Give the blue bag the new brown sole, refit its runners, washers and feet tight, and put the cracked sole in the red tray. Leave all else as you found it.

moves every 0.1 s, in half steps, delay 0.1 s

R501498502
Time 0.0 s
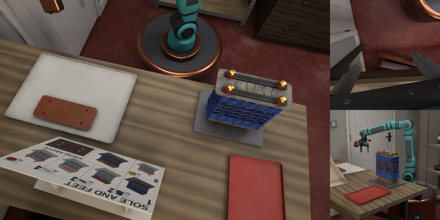C566 R406678452500600500600500493110

B504500500
B514500500
B527500500
B540501500
B551501500
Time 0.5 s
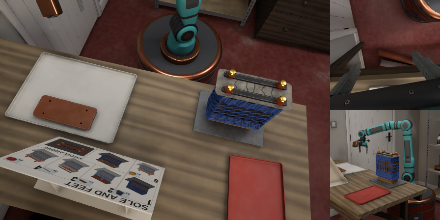C566 R405678444500600500600500493110

B558501501
B562501501
B562501500
B559500500
B553500501
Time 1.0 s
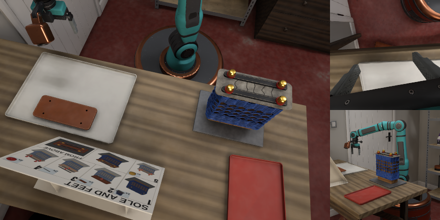C566 R404678412500600500600500493110

B544501501
R503496503 B532501500
B518500500
hold
hold
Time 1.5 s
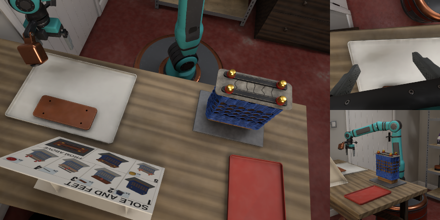C566 R403678394500600501600500493110

hold
hold
R506466500500510500500
R513432497500522500500
R529398491500534500500
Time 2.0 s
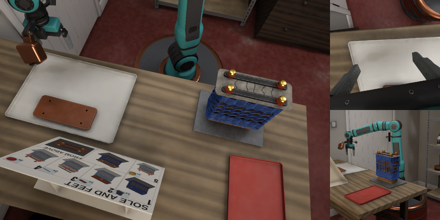C566 R403677395500600500600500492110

R548386483500540500500
R568386474500542500500
R584392468500544500500
R599404461500544500500
R605414459500546500500
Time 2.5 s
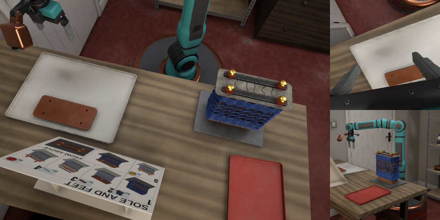C566 R416653390500600501592500461110

R614428457500544500500
R619438454498544500500
R623446453498544500500
R626450451498546500500
R626456449500546500500
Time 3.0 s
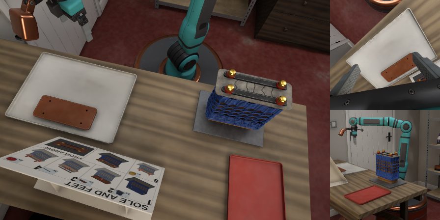C566 R440638380500600500574501433110

R626460449500544500500
R629466448498544500500
R629468448498544500500
R631472448499544498500
R631474448499544498500
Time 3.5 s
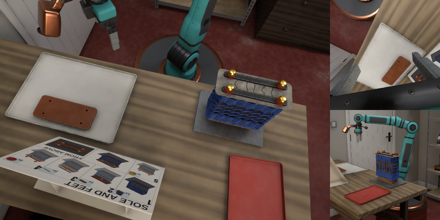C566 R467631369499600501548501412110

R631478446499544498500
R631480446499544498500
R631482446499544498500
R631484446498546500500
R631486446499546498500
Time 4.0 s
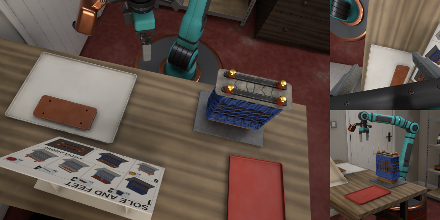C566 R495626358499600500516501401110

R631488446499544498500
R631488446499544498500
R631490446499544498500
R634492445500544498500
R634494445500544498500
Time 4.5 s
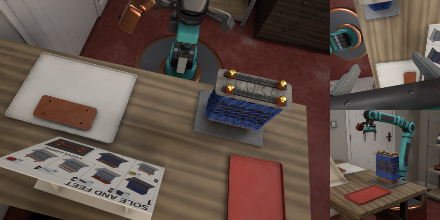C566 R523624346499600500482500402110

R634494445499544498500
R632494445499544498500
R632496445499544498500
R634496445499544496500
R634498445501544496500
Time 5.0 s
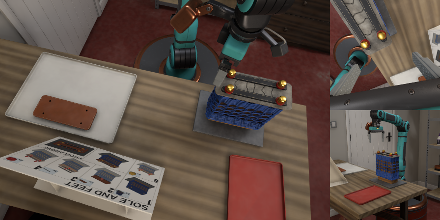C566 R551623335499600500451499413110

R633498447500544498500
R631500446500544498500
R629500448499542498500
R613504452499538498500
R592508461500530498500
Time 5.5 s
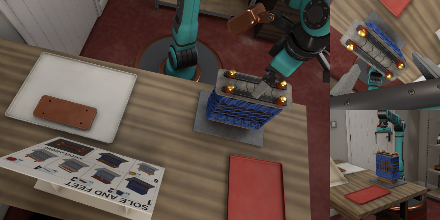C566 R579622324499600500425499434110

R558506475500520498500
hold
hold
hold
hold
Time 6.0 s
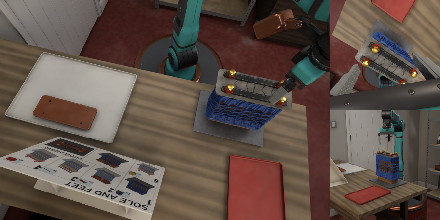C566 R589623320499600500418500443110

hold
hold
hold
R497496503
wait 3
R519498507500498500460
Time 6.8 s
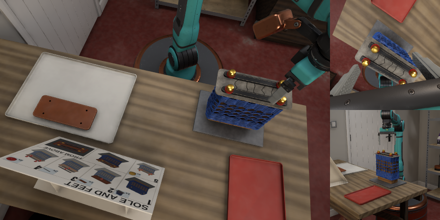C566 R589623320500600500418500443110

R538502512500494500460
R544530515500492500460
R532560512500492500460
R516574508500494498466
R507566504499494498500
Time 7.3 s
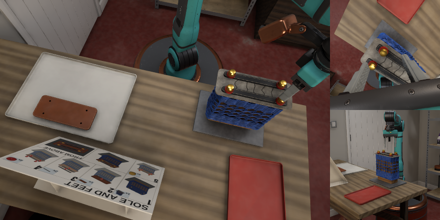C566 R595630322499600500421500439058

R501542502
hold
hold
hold
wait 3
R499510504
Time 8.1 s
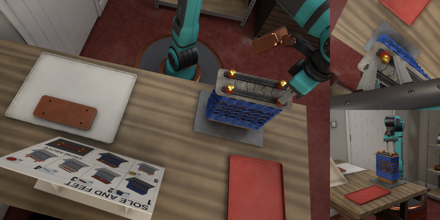C566 R596637322500600500422500438036

R499522504
R500528502
R498526501
R498516501
hold
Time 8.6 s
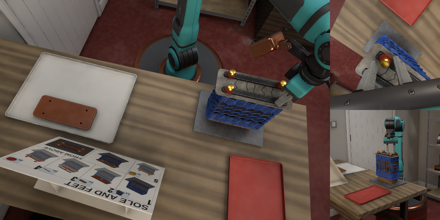C566 R596641322500600500422500438036

hold
hold
R500498502500454500464
R500498502500408500500
R500498502500372500500
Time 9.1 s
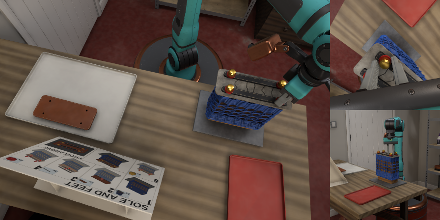C566 R596642322500600500431500428021

R500498502500362500500
R500498502500360500500
R500498502500360500500
R500498502498360500500
R500496502498360500500
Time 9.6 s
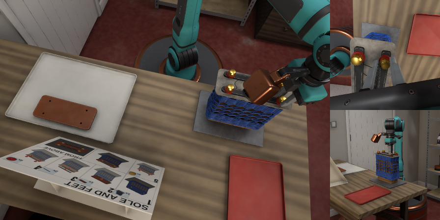C566 R596642322500600501525501403021

R500496502498360500500
R500496502498360500500
R500496502500360500500
R500498502500360498500
R500498502500360498500
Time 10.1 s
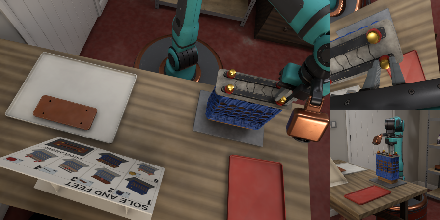C566 R596642322499600500596501473021

R500496502500360498500
R500496502500360498500
R500496502500360498500
R500496502500360498500
R500498502500360498500
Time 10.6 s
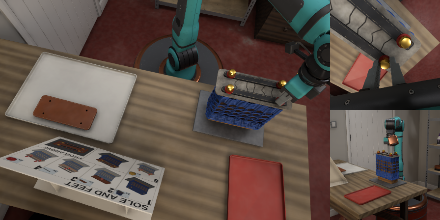C566 R596642322499600500571501570021

R500498502500360498500
R500496502502360499500
R500496502502360500500
R500496502502360500500
R500496502502360500500
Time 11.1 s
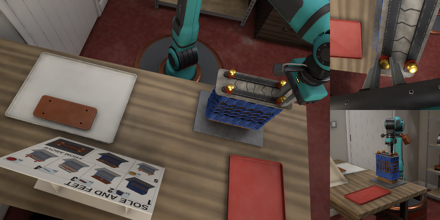C566 R596642322500600499475501597021

R500496502502360500500
R500496502502360500500
R500496502502360500500
R500496502502360500500
R500496502500368500500
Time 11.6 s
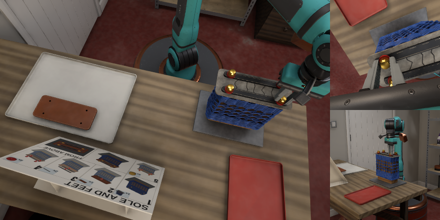C566 R596642322500600500404500526021

R500496502500408502500
R500498502500452502500
hold
hold
hold
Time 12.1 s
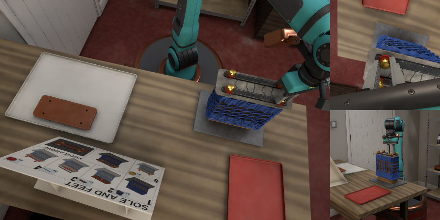C566 R596642322500600500403500475021

R500498502500500500500
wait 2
R500498502500546500510
R500498502500594500500
R500498502500628500500
R498496501500638500500
R497496503500640500500
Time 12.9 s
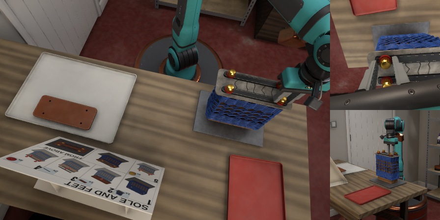C566 R596642322500600500402500517031

R497498503500640500500
R499498504500640500500
R500498502498640500500
R500498502498640500500
R500498502498640500500
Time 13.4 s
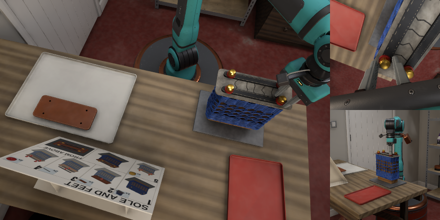C566 R596642322499600501466499594031

R498498501498640500500
R498496501498640500500
R497496503498640500500
R499496504500638500500
R499498504500638500500
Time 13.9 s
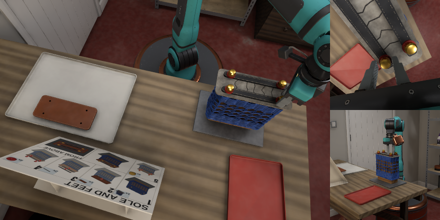C566 R596642322500600500556500583031

R500498502500640500500
R500498502498640501500
R500498502498640501500
R500498502500640502500
R500498502500640500500
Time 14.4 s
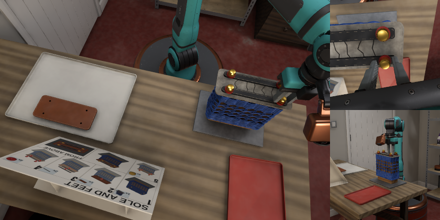C566 R596642322500600500599500483031

R500498502500640500500
R498498501500640500500
R498496501500640500500
R498496501500640500500
R500498502502640500500
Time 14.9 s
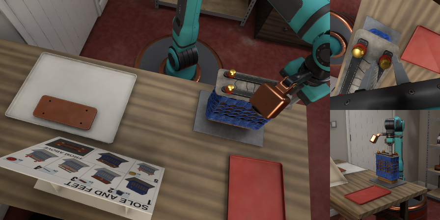C566 R596642322500600500544500410031

R500498502502640500500
R500498502502638500500
R500498502500632500500
R499498504500592500500
R499498504500548500500
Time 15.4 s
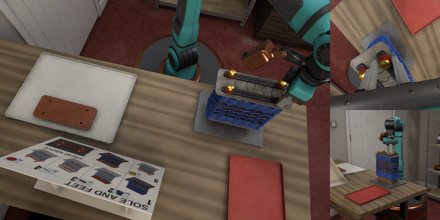C566 R596642322500600500437500423031

R498498501502516500500
hold
hold
hold
R499496504500452500469
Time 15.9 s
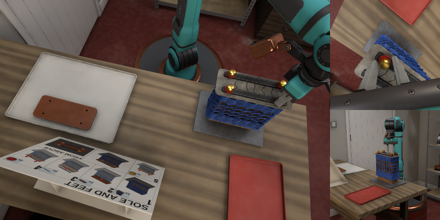C566 R596642322500600500421500438031

R499496504500406500500
R500496502500372500500
R500496502500362500500
R500496502500360500500
R500496502500360498500
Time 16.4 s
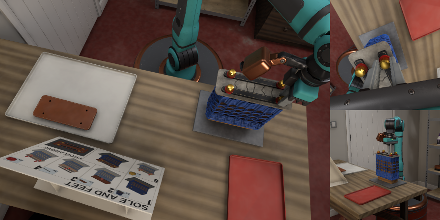C566 R596642322500600500473500404021

R500496502500360498500
R500496502500360498500
R498496501498360500500
R498496501499360498500
R500496502499360498500
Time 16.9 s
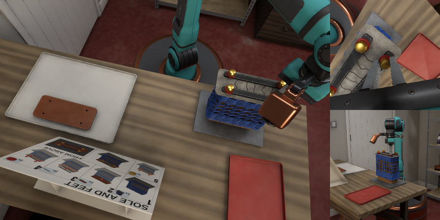C566 R596642322499600501570501429021

R500496502499360498500
R500496502499360498500
R500496502500360498500
R500496502500360498500
R500496502500360498500
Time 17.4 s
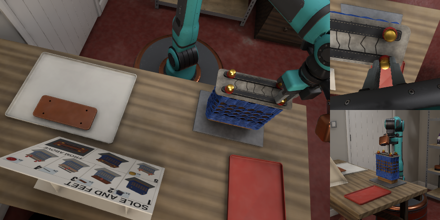C566 R596642322499600500597501525021

R500496502500360498500
R500496502500360498500
R500496502502360499500
R500496502502360499500
R500496502502360499500
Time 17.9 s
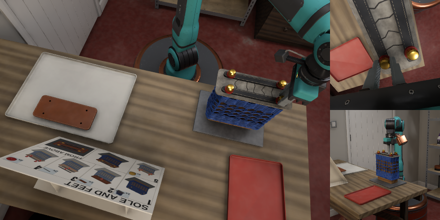C566 R596642322499600499536501593021

R500496502502360499500
R500496502502360500500
R500496502502362500500
R500496502502362500500
R500496502502360500500
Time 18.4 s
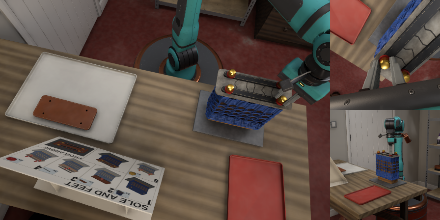C566 R596642322500600500437501578021

R500496502500360500500
R500496502500368502500
R500496502500406502500
hold
hold
